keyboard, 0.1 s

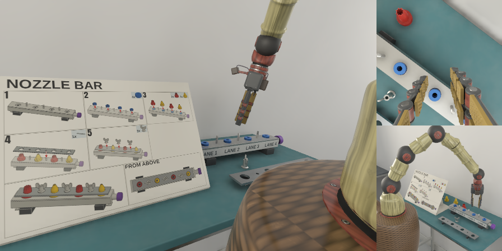R 213 155 752, -19 98 10, 40 -1 92, 39. Base. Camera 289, 1 25 97, 100 -6 0

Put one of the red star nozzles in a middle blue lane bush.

> a24 f2 s3 i1 e2 j2
